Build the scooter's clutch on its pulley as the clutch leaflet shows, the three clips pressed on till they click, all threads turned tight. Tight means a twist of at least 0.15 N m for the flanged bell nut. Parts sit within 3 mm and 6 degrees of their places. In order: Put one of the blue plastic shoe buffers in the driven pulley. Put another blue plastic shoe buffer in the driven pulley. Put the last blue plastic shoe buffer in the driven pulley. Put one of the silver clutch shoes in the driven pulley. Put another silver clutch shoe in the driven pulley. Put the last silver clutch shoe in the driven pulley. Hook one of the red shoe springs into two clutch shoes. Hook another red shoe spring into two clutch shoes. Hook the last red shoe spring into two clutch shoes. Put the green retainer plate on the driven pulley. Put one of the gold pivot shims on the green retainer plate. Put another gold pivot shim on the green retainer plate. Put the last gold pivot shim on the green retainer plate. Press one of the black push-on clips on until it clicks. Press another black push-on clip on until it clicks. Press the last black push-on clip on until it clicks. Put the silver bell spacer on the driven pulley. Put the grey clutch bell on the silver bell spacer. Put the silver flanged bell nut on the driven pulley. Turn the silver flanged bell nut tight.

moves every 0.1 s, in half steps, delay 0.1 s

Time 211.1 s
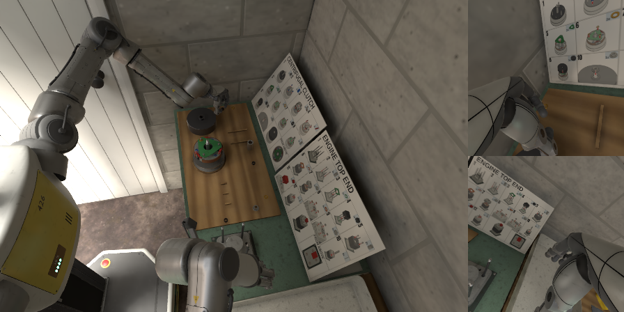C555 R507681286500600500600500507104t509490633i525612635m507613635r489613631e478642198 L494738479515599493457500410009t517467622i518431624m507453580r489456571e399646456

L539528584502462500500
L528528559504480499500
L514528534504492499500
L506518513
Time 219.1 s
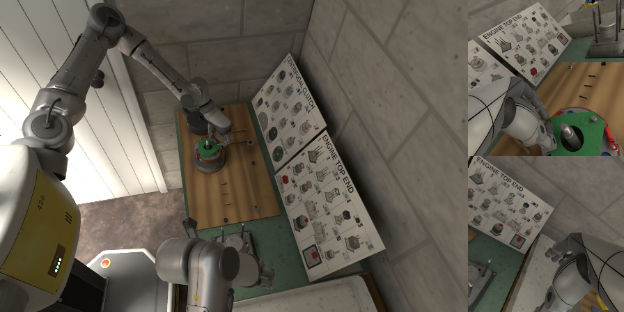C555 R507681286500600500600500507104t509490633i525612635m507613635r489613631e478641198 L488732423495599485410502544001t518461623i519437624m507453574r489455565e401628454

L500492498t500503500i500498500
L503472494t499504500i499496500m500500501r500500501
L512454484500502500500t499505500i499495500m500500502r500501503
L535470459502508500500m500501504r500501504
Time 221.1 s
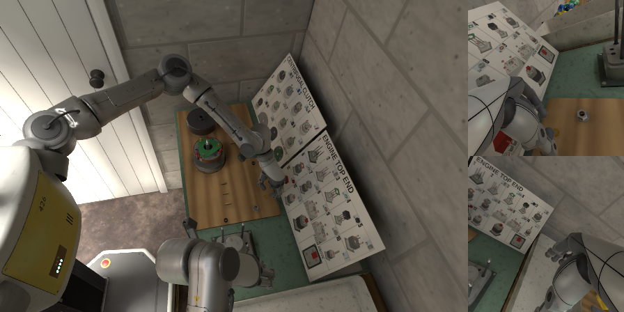C555 R507681286500600500600500507104t509490633i525612635m507613635r489613631e478641198 L536747377490599488426501568009t517468623i518431624m507453580r489457571e453653428

hold
hold
L498498498e492524503
Le485554508
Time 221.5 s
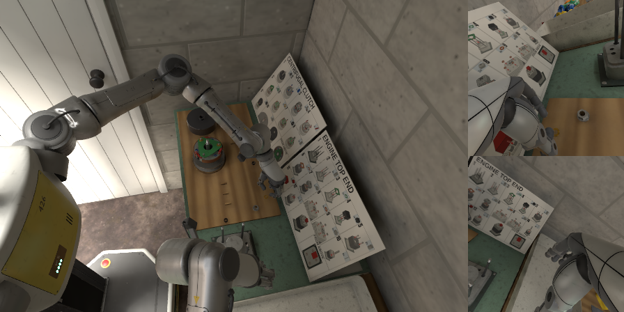C555 R507681286500600500600500507104t509490633i525612635m507613635r489613631e478641198 L536746377490599488426501568009t517468623i518431624m507453580r489457571e452654429

Le473574511
Le473584507
L498498498e472584502
Le475588493
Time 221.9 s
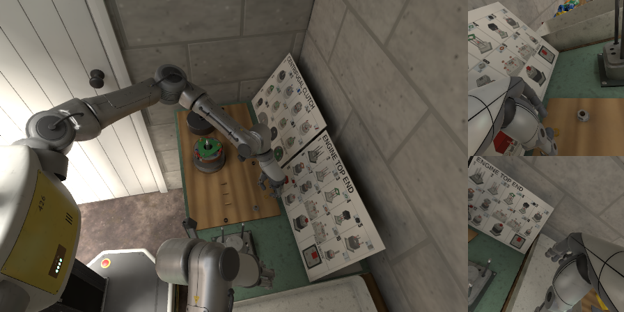C555 R507681286500600500600500507104t509490633i525612635m507613635r489613631e478641198 L536747377490599488426501568009t517468623i518431624m507453580r489457571e446669431

Le476588485
Le479594474
Le482590466
L498498498e487588457
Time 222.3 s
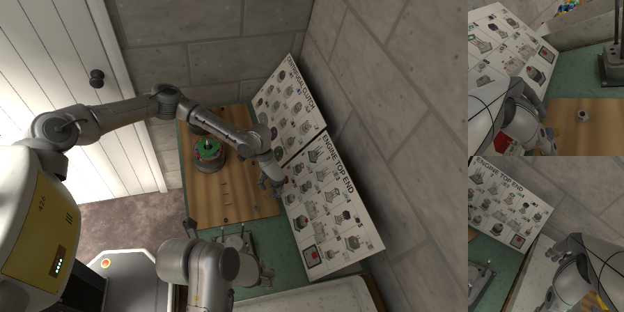C555 R507681286500600500600500507104t509490633i525612635m507613635r489613631e478641198 L536747377490599488426501567009t517468623i518431624m507453580r489457571e440687428

Le491586449
Le494584438
L500498498e499578430
Le504572421
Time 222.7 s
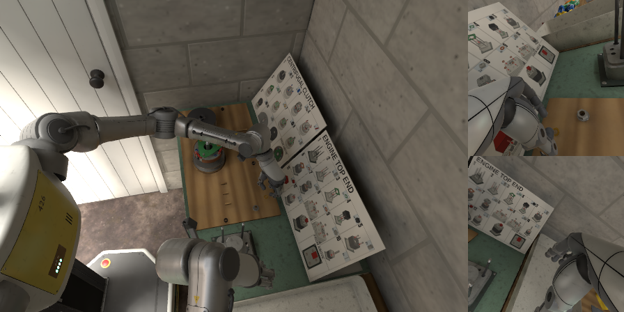C555 R507681286500600500600500507104t509490633i525612635m507613635r489613631e478641198 L536747377490599488426501567010t517468623i518431624m507453580r489457571e438704417

Le509566412
L499496496e514554407
Le520544403
Le521530415
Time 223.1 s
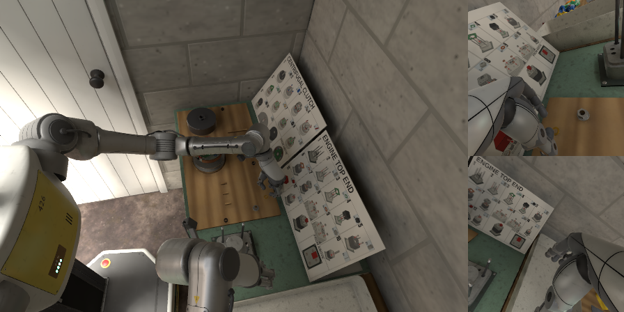C555 R507681286500600500600500507104t509490633i525612635m507613635r489613631e478641198 L536747378490599487426501567010t517468623i518431624m507453580r489457571e439716399

hold
L501494496
hold
hold
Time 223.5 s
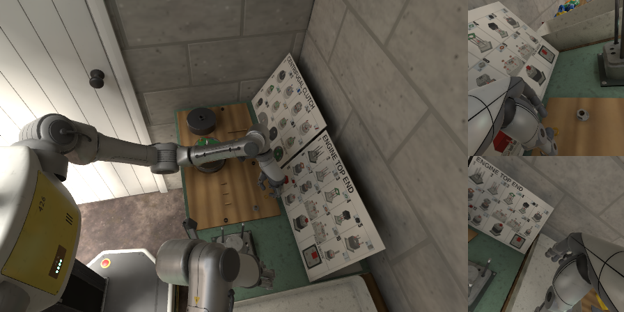C555 R507681286500600500600500507104t509490633i525612635m507613635r489613631e478641198 L536747377490599488426501567010t517468623i518431624m507453580r489457571e440718394

L500512498
L500530498t500502499i500498499
L498538498
L498534500t500501500i500499500
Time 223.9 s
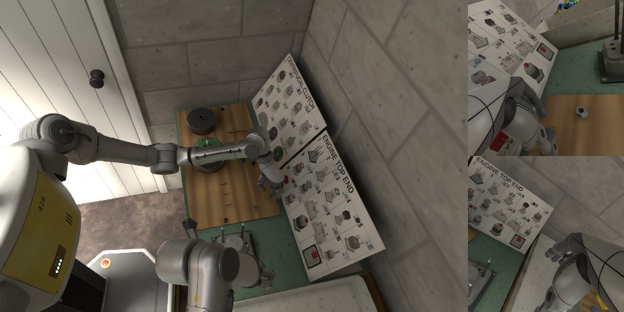C555 R507681286500600500600500507104t509490633i525612635m507613635r489613631e478641198 L536752377490599488426501567011t516469622i518429623m507453580r489457571e440719393

L498526500
L498518498
L498508498
hold
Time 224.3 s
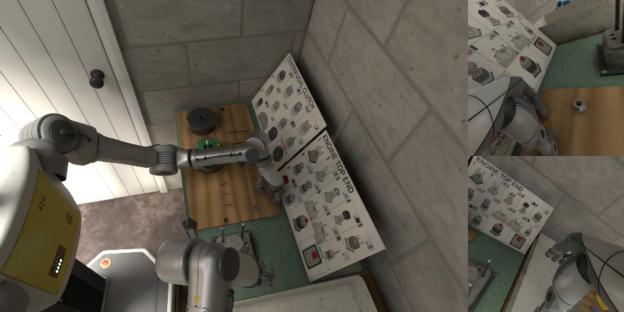C555 R507681286500600500600500507104t509490633i525612635m507613635r489613631e478641198 L536756377490599488426501568012t516469622i518429624m507453580r489457571e439720393

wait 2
Lt500498500i500502500
Lt501495500i501505500
hold
Lt501495500i501505500
Lt501495500i500505500
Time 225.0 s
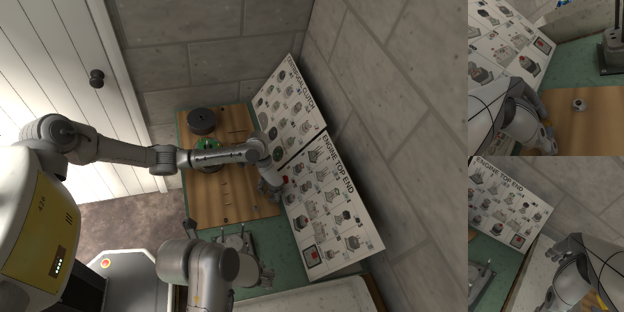C555 R507681286500600500600500507104t509490633i525612635m507613635r489613631e478641198 L536756377490599488426501568005t517465622i519434624m507453580r489457571e439720393

Lt501495500i500505500
Lt501495500i500505500
Lt500499499i500501499
Lt500497498i500503498m500500498r500500498
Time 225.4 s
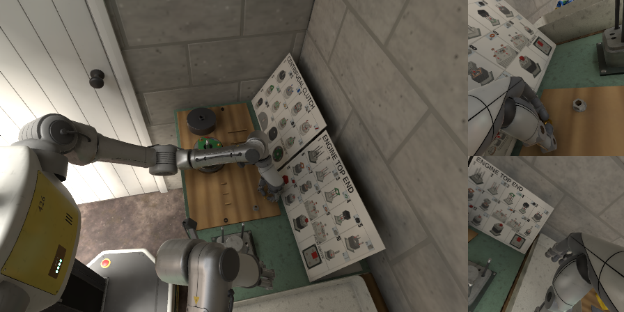C555 R507681286500600500600500507104t509490633i525612635m507613635r489613631e478641198 L536756377490599488426501568000t518461623i519437624m507453580r489457571e439720393

L498494500m500500497r500500497
L496482501t501495499i501504499m500500496r500500497
L487460506m500500497r500499497
L471444514e491500509
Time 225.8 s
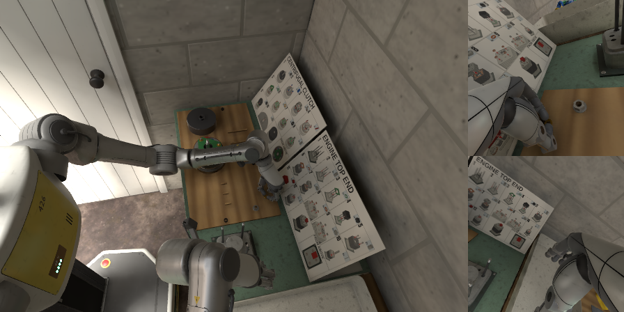C555 R507681286500600500600500507104t509490633i525612635m507613635r489613631e478641198 L535753378490599488426501568000t518461623i519437624m507453576r489456567e438720393

L443440529500502500500t500496499m500500498r500499498
L419446543500504500500
L404452553498506500500
L402456553498506500500
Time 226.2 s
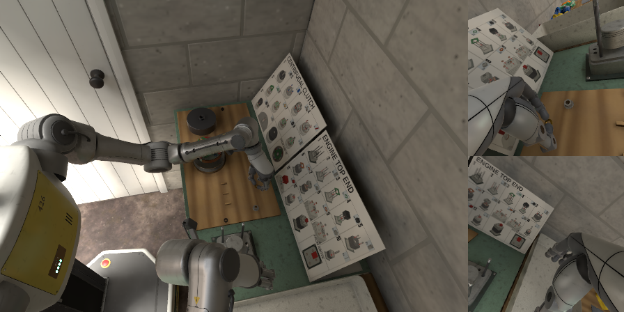C555 R507681286500600500600500507104t509490633i525612635m507613635r489613631e478641198 L521742385491599489428501569000t518461623i519437624m507453574r489455566e429723400

L402456553498506502500e437504558
L402458553500506502500e431492575
L400456555500506502500e421476593
L400456553498506502500e414464598
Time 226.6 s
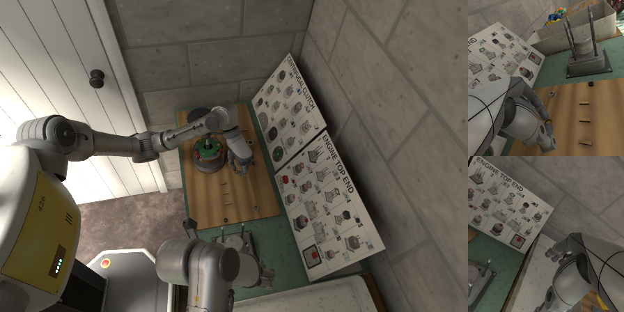C555 R507681286500600500600500507104t509490633i525612635m507613635r489613631e478641198 L501733396491599490430501572000t518461623i519437624m507453574r489455566e413723414

L398458553498506502500e412458588
L400460553498506502500e411454580
L406470550e410456568
L417484543498504502500
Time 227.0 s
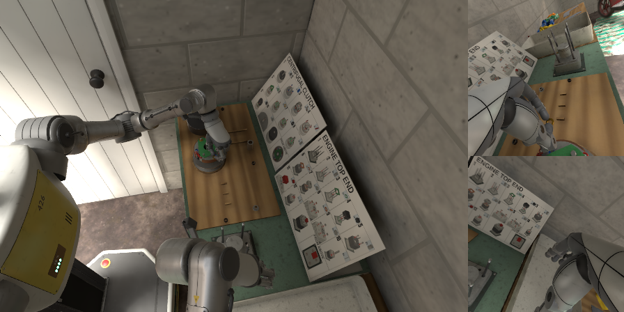C555 R507681286500600500600500507104t509490633i525612635m507613635r489613631e478641198 L481726407490599490433501574000t518461623i519437624m507453574r489455565e393714430

L445508527
L475528511
L494526501
hold
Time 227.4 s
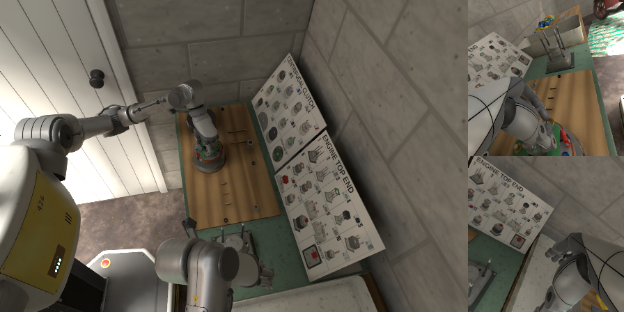C555 R507681286500600500600500507104t509490633i525612635m507613635r489613631e478641198 L474730410490599489434501575000t518461623i519437624m507453574r489455565e385714432

hold
hold
L500498500
L502502504
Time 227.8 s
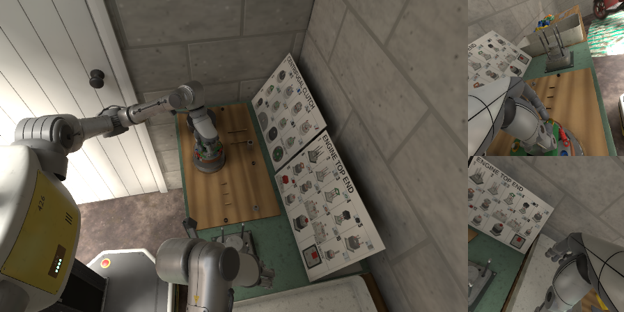C555 R507681286500600500600500507104t509490633i525612635m507613635r489613631e478641198 L474730411489599489434501575000t518461623i519437624m507453574r489455565e385714432

L502504502
L500504500
L500504498
L498504498
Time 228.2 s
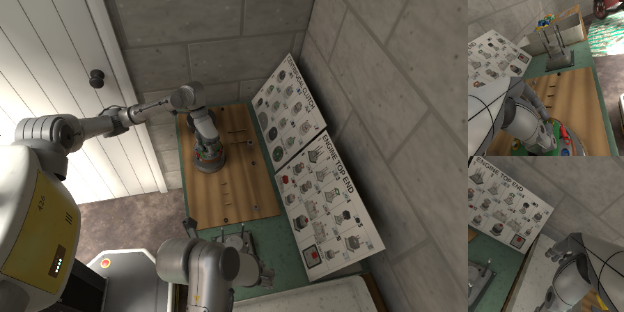C555 R507681286500600500600500507104t509490633i525612635m507613635r489613631e478641198 L475731411489599489434501575000t518461623i519437624m507453574r489455565e386714432

L498504498
L498504498
hold
hold
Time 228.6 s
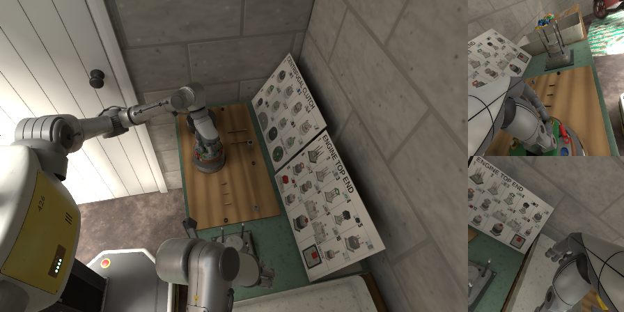C555 R507681286500600500600500507104t509490633i525612635m507613635r489613631e478641198 L475732411489599489434501575000t518461623i519437624m507453574r489455565e385715431

hold
Lt500498499i500502499
L498496498t500499500i500501500
Lt500501500i500499500
L498494498
Lt500502500i500498500
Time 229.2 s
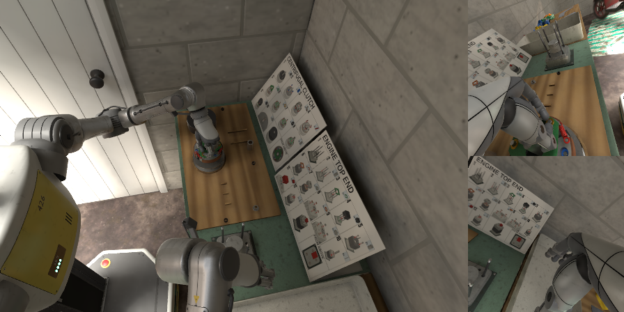C555 R507681286500600500600500507104t509490633i525612635m507613635r489613631e478641198 L475732411489599489434501575000t518461623i519437624m507453574r489455565e385715431

L499490496t499504500i499496500m500500502r500501502
L499470496t499506500i499494500m500500504r500501504
L502450488500498500500i499496499m499500505r500501504
L513460458500490500500r500500503
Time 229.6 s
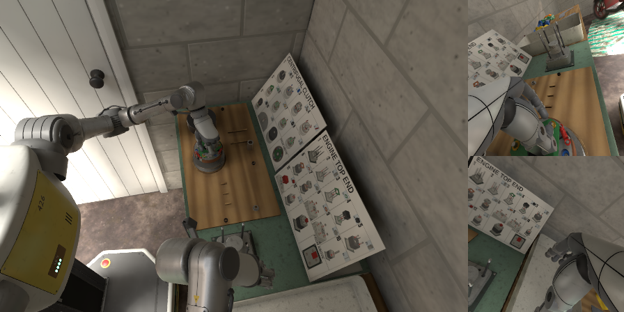C555 R507681286500600500600500507104t509490633i525612635m507613635r489613631e478641198 L475728411490599489434501575007t517466623i518432624m507453577r489456568e387713433

L525488424500480500500m500500502r500500502e529524472
L532514405498472500500e528544452
L534524401498468500500m500500501e525550444
L534528401498466500500e524552438
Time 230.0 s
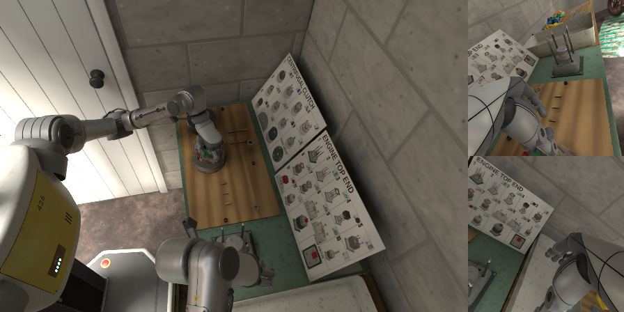C555 R507681286500600500600500507104t509490633i525612635m507613635r489613631e478641198 L481727396490599487423501564009t517467623i518431623m507453579r489456571e392720425

L534528403500464500500e525552430
L532530401500462498500e526552422
L532530401500462498500e526550416
L534530401498466498500e529546412
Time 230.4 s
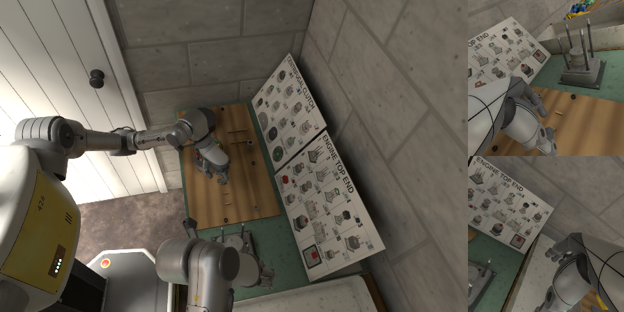C555 R507681286500600500600500507104t509490633i525612635m507613635r489613631e478641198 L488733376494599485409501542009t517468623i518431623m507453580r489456571e397730410

L534530403500470498500e531540409
L531530409500476500500
L526528422500484500500
L516530448
